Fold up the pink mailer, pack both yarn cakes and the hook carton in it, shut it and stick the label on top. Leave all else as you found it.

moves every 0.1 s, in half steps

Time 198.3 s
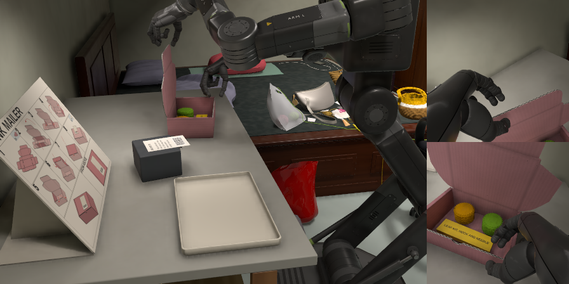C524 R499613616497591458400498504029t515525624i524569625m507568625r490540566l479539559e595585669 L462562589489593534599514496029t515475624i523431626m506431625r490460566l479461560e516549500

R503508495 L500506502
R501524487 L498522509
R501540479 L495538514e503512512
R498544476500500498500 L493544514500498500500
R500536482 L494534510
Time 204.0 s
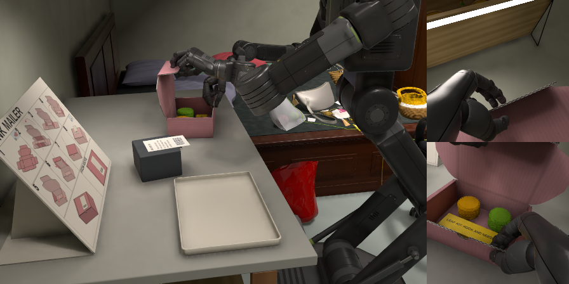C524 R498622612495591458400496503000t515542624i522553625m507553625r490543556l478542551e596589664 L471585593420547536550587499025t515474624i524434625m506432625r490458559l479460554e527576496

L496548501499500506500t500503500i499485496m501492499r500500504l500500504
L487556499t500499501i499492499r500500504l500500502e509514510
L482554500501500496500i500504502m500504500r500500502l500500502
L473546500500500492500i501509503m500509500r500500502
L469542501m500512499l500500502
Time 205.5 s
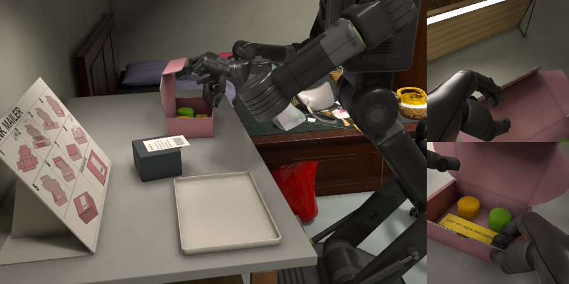C524 R498622612495591458400496503000t515542624i522553625m507553625r490543556l478542551e595590664 L485587587429561535560579486028t515475625i524431626m506433626r490460566l479461559e528577489

L526416455474516488500m500498500e469432440
L527416457474516488500e471426445
L521434466479514491500e478438460
L510464481e489466478
hold
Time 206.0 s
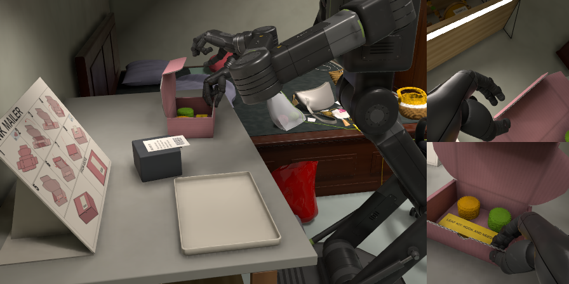C524 R498622612495591458400496503000t515542624i522553625m507553625r490543556l478542551e596590665 L490573579437571532563571468029t515475625i524431626m506431625r490460566l479461559e522563478

hold
hold
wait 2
L496502499
L494502499
hold
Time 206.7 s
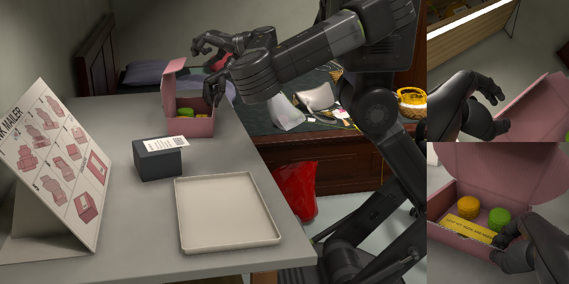C524 R498622612495591458400496503000t515542624i522553625m507553625r490543556l478542551e596590665 L490573579437571532563571468029t515475625i524431626m506431625r490460566l479461559e522563478

hold
hold
Rt503522490i499489495m498489494 L497504486510494491500
Rt500504499i500498499m500498499 L496508474523486482500
Rt500499500i500501500m501501500 L496510466527482477500
Rt500499500i499501500m501501500 L496510464529482475500
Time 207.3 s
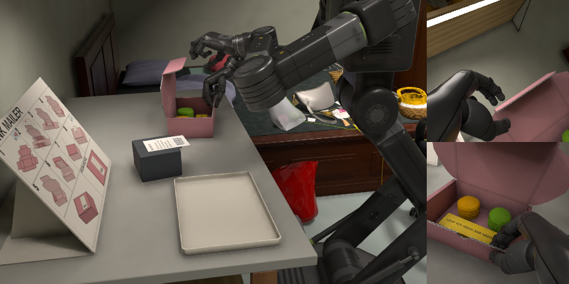C524 R498622612495591459400496503000t515540624i523555625m507554625r490543555l478542551e596590664 L490574576441573536572567481029t515475625i524431626m506431625r490460566l479461559e525567475

Rt500499500i499502500m500502500 L496512464527484475500e519522477
R506516499t500498500i499502500m500502500 L496512466527484477500e519520477
R506494509t500493500i500507500m500508500r500498502l500498502 L496512466527484477500e521520476
R505468521t500486500i501512500m500513500r500498507l500499503 L496510466529482477500e522522480
R504442532t500488500l500499504 L498510466527482477500
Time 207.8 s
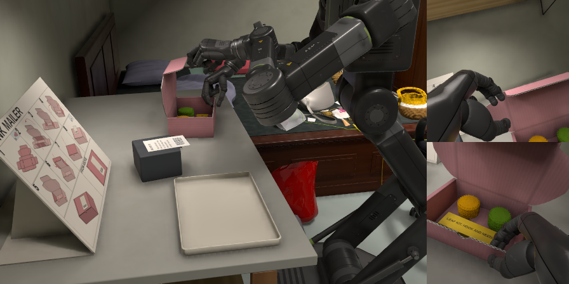C524 R499620614497591459400498503016t515532624i522562625m507563625r490541558l478541552e596588666 L489577568451574546585552506029t515475625i524431626m506431625r490460566l479461559e530572470

R502428534496502499500i501506500m499506500r500499503l501498504 L500510467527482477500
R497430540488512503500i501502500r500501504l501498504 L499512463527484477500
R492438543481522505500r500500502l501499504 L497510464527484477500
R489442548475528506500r500500502l500500502 L497512464527484477500
R487442550475530506500r500500502l500500502 L498512466527482477500
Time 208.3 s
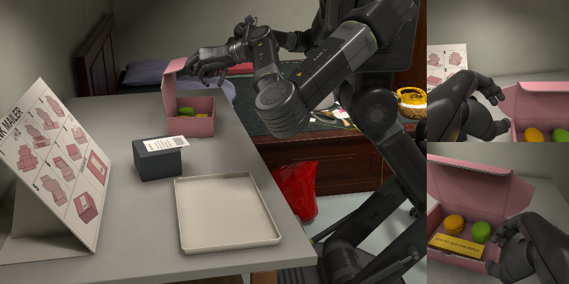C524 R498605623491587451401497513029t515525624i523568625m506569625r490541564l479539558e599581672 L489580561458572555591532527029t515475625i524431626m506431625r490460566l479461559e536578464

R487444550475532506500r500500502 L500512465527482477500e524512478
R487444550475532506500 L498510466527484477500t500501500i500499500m500499500
R487446548475530506500 L494512466527488477500
R487446548475530506500t500499500i500501500m500501500 L482514469524494480500
R482448545477526506500 L454518478515510486500
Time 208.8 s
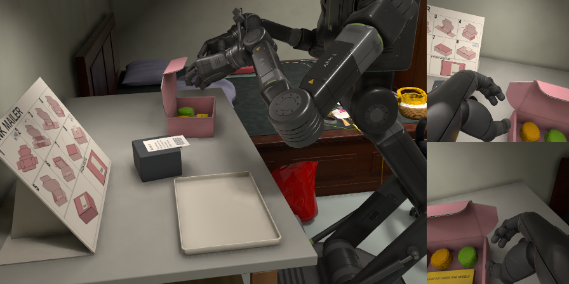C524 R494590637469572437409498542029t515525624i523569625m506569625r490541566l478539560e604582671 L487583553465565568590503543031t515476625i524430626m506430625r490460566l479461559e542580458

R475458541479520505500 L425520487507528494500
R449482529486498503500 L407520491504538499500e490456465
R422506517492476502500e422486508 L404520492502540501500e479450474
R406518512496462501500e394486503 L404520492502540501500e468444487
R404520511496460501500 L409518491502538501500e463444499
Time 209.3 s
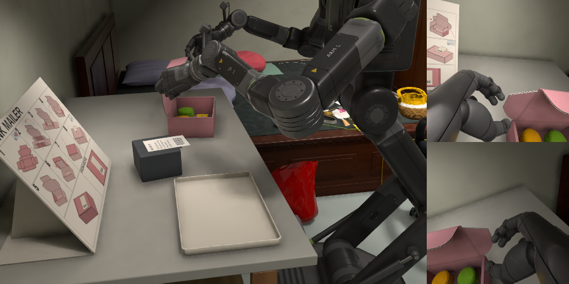C524 R480586644472563428407501536031t515524624i523569625m506570625r490541566l478539560e591581672 L468589552488563577599499516031t515476625i524430626m506430625r490460566l479461559e539571452

R405520508499460502500 L438508490503524503500e472458503
R413516504499462502500 L474500494503510503500e486480501
R444508499499474502500 Le496496501
hold
L504496499
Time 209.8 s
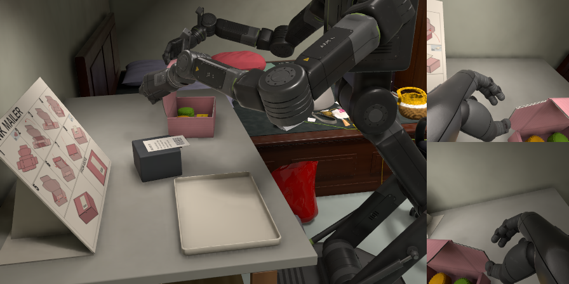C524 R464590645491561421401501512031t515524624i523569625m506570625r490541566l478539560e567578666 L460590551496561579600500505031t515476625i524430626m506430625r490460566l479461559e536565452

R504498499
hold
hold
hold
R501498498 L503496497
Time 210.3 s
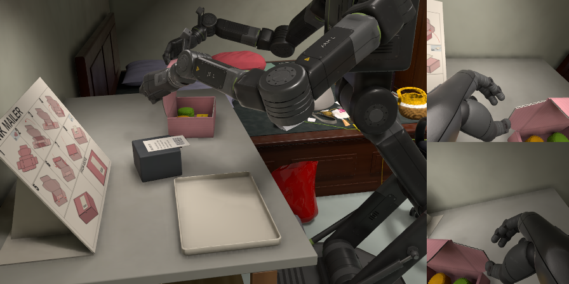C524 R464590645491561422401500512031t515524624i523569625m506570625r490541566l478539560e567578666 L460590551496561579600500505031t515476625i524430626m506430625r490460566l479461559e535565452

R501498498 L505496497
hold
hold
hold
R502510481 L503512520
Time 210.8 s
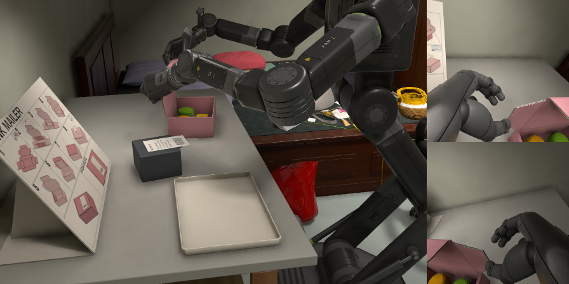C524 R464590645491561422401500512031t515524624i523569625m506570625r490541566l478539560e567578666 L460590551496561579600500505031t515476625i524430626m506430625r490460566l479461559e536565452

R502524465 L501526541
R501536454502500500500 L503538555
R500532457 L499536549498500500500
R501520471 L502522533
R503506487
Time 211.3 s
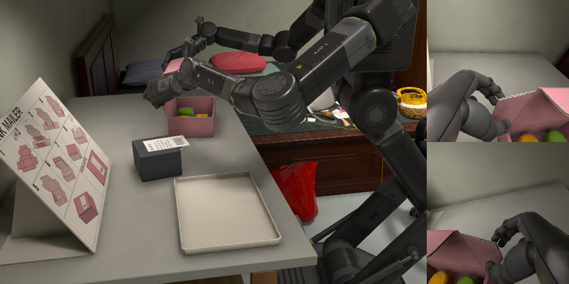C524 R463597637491562422401500512031t515524624i523569625m506570625r490541566l478539560e568582663 L460598562496562578600500505031t515476625i524430626m506430625r490460566l479461559e533572461

hold
Rt500502500i500498500m500497500 Lt500495500i500504500m500503500
Rt500505500i500496500m500495500 Lt500493500i500506500m500505500
Ri500496500m500495500 Li500506500m500505500
Rt500504500i500496500m500495500 Lt500494500i500506500m500505500
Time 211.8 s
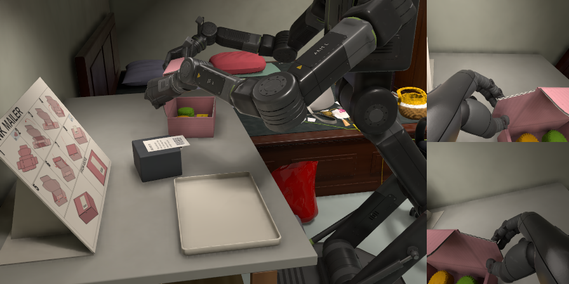C524 R463597637491562422401500512022t515528624i523566625m506565625r490541566l478539560e568583663 L460598562496562578600500505019t515469625i524436626m506435625r490460566l479461559e534572461

Rt500504500i500496500m500495500 Lt500495500i500506500m500505500
Rt500504500i500496500m500495500 Lt500494500i500506500m500505500
Rt500504500i500496500m500495500 Lt500494500i499506500m500505500
Rt500504500i500496500m500495500 Lt499494500i499506500m500505500
Rt500504500i500495500m500495500 Lt499494500i500507500m500506500
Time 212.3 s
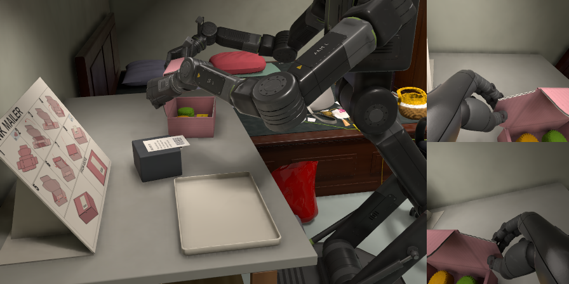C524 R464597637491562422401500512009t516534624i523559625m506557625r490541566l478539560e568583663 L460598562496562578600500505002t515461625i524445626m506443626r490460566l479461559e534572461

R501498498t499504500i500495500m500495500 Lt500495499m500506499
Rt499504500i500495500m500495500 Lt500498499i500502499m500506500
Rt500504500i500495500m500496500 Lt502484494i497509497m500506497r500500499l500500499
Rt500499500i500495500m500500499 Lt504469486i496514493m499511493r500500497l500500497
Rt502513495i499495497m499493496r500500499l501500499 Lt506459477i495518490m498515489
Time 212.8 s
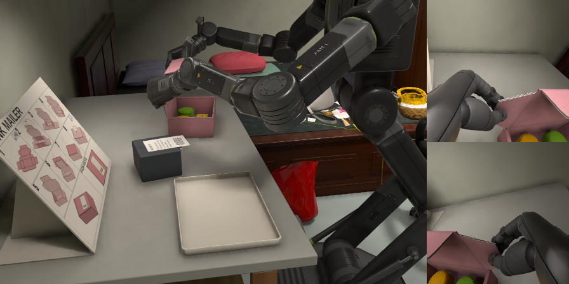C524 R463597637491562422401500512001t515537625i524552626m506553625r490541566l478539560e568583663 L460598562496562578600500505000t515460625i524448626m507447625r490460564l479461557e533572461

Rt503527488i497490494m499487492r500500497l501500497 Lt506461478i495519490m498515490r500500497l501500497
Rt505536481i496485492m499483490 Li494520490m498517490r500500497
Rt504534482m498483490r500500497l501500497 Lt505463479l501499498
Rm497482490r500500497l501500497 Lr500500497l500500498
R502496500i497484492
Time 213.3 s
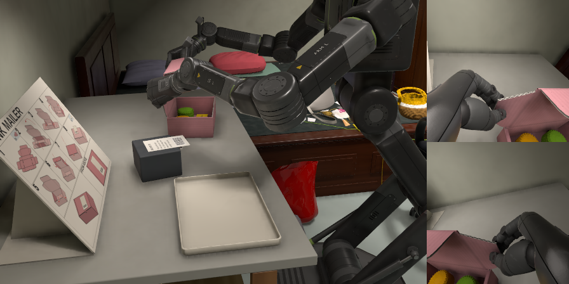C524 R463598636491562422401500512000t515540623i522552625m506552625r490540561l479539555e568583663 L460598562496562578600500505000t514458624i524447626m505446625r490460560l479460554e533572461

Rr500500497l500500498 Li494521490r500499497l500500498
hold
Ri495486493r500501497l500501498
Lr499499499l500499499
hold
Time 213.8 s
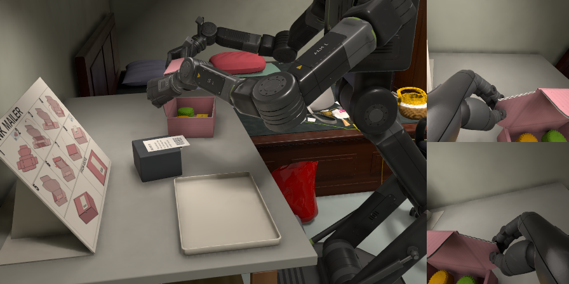C524 R463597636491562422401500512000t515540623i522552625m506552625r490541557l479540552e568583663 L460598562496562578600500505000t515458624i525448626m505446625r490459557l478459552e534572461

Rt505533482m498482489r499501498l500501499
Lr500499499l500499499
R502496500500504500500
R506498499500516500500r500501499l500501499 L506498499500488500500
R510498498500528500500 L510498500500474500500
R512496497500534500500 L515498501500464500500
R512496497500538500500 L513498501500462500500
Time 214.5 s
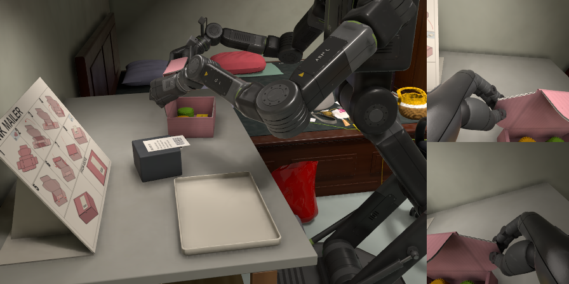C524 R464598636481562424403500524000t515540623i522552624m507552625r490543556l478542551e575585664 L461598562488562577599500516000t514458624i525448626m505446625r490458556l478458551e536578464

R509498496500538500500 L510498500500462502500
R509498496500536500500 L510498500500462502500e513536538
R511498495500536500500m497480488 L510498500500462500500
R514498490500538500500 L513498503500462500500
R528498479500540500500 L528500514500462500500
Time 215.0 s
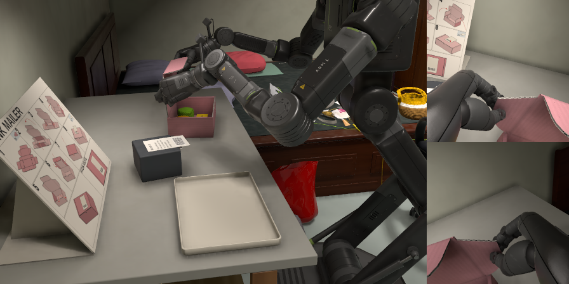C524 R466597636456562435417500556000t514541623i522551624m507554626r490543556l478542551e583590662 L463597562462562568587500549000t513458624i524449626m505445626r490458556l478458551e540587474

R541500466500540500500m497479486 L545500526500460500500t508463480m499520488r500499500
R551500455498540500500 L556500538500460500500
R551500449498538500500 L559502548502462501500e514526591
R543506449498536500500 L549506550502466501500i493523489m498519489
R533512447500530500500i498483492m498482489 L538510548500470500500
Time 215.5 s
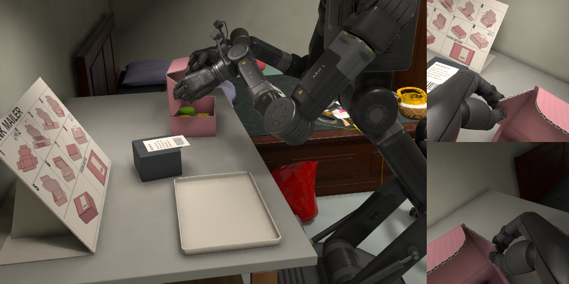C524 R476598629436562454441499581000t516540624i522554625m506552625r490543556l478542551e591604644 L473598568440561551565500576000t516458625i525446627m507447625r490457556l478458551e544594493

R526518444500526498500 L532516550500474498500i493524488m498515491
R526522446498524500500 L530522548500478502500e502498569
R531538458490514511500t502533482i502481491 L535538537509486512500e512508532
R536554469483504523500 L540552523514496523500e533524498
R532558478481498525500t502533481i501480491m499481489e593504468 L537558516516502523500t503462479i493525489m497517490
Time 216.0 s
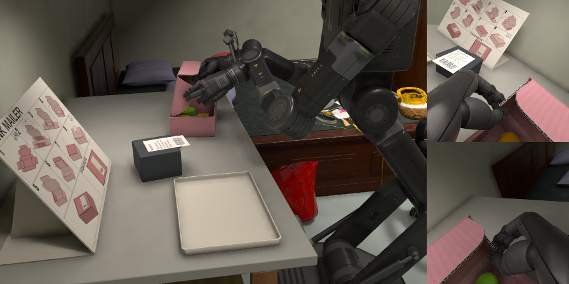C524 R482602623424557467459497591000t520540624i521556626m506553625r490543556l478542551e602611626 L480602574426555540548501588000t518459625i525443627m508446625r490457556l478458551e548597504

R522550478483496525500e572498481 L526554514515504519500
R514548480486496520500e554496493 L517550512512504516500
R511546485488496517500e543494498 L513548511510506514500
R505534486490496509500e525496502 L507536511508508506500
R499520486492494502500e511496510 L501522512504508499500
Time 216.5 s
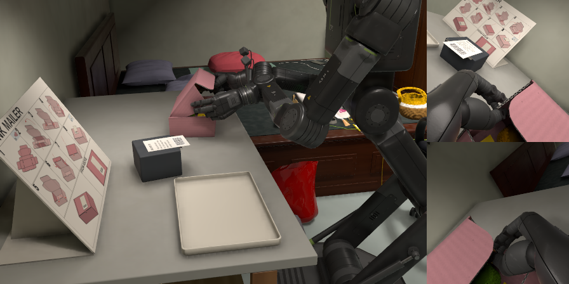C524 R488611622413536466463497593000t519541623i518556625m505554625r490543556l478542551e615611620 L486611574416534541545502590000t517458624i528443628m507444626r490457556l478458551e555602502

R495510487t502532483m499479488
hold
Li490527488m498520489
R495506489t499526488i502484494m499483491r500501500 L498510509t503470485i491524490m498516491
R496508491496496499500t498520492i503487495m499486493e500498518 L498510507501506494500t503476489i492521491m499513493
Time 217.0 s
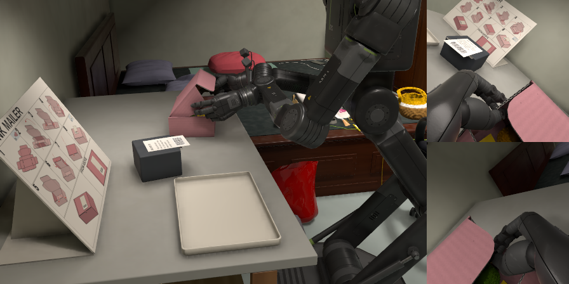C524 R488612622413536466463498593000t520540623i522557626m506554626r490543556l478542551e615610620 L486611574415533541544501590000t517458624i526442628m503445625r490457556l478458551e555602502

R496508493t497516494i502489496m499487494e498498519 L499512504501504494500t503480492i494519493m501512494
R497504495498498499500t496513495i499491497m500490495e498498519 L500510500501502494500t502483493i496517493m502510495
R497502497500498500500t496512495i499493497m500492496e498496519 L500506498501502494500t499485494i497516494m499509496
R498502499500500500500t496511496i499494498m500493496e498496519 L499506496499500496500t498486495i495515495m499507497
R498502499t496510497i499495499m499494497e497496515 L499508496499500496500t498487495i495514495
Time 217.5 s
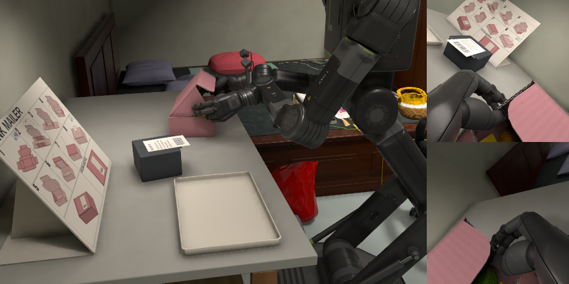C524 R488613623412536468465499594000t519538624i524555625m506552625r490543556l478542551e615610622 L486612573415534539542501591000t519459625i526444627m507445625r490457556l478458551e556602503

Ri499496499e498498511 L500508498t498487496i496513496m500505498
R497502495500498500500t497509497 Lt498487496
Rm500495498 Lt499488496i496512496m499504498
Ri500497499
Rt498508497 L498506500i497511496
R499500494500500498500e498500507 L497504505499506496500
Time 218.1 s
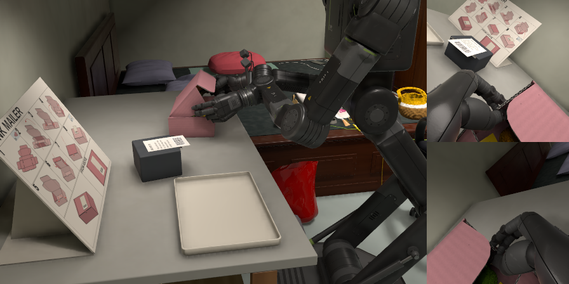C524 R488613623412536468465499594001t519538624i524556626m506552625r490543556l478542551e615610623 L486613573415535539541500591000t518460625i525444627m506446625r490457556l478458551e556602503

R501498494500502498500e498498509 L496504509
R500498492500504500500t499508498e498498509 L495502514500508498500
R501498494e499498506 L496502517500508498500i496512496
R501502494e501500504 L497506513
R501504494e502500501 L500508508
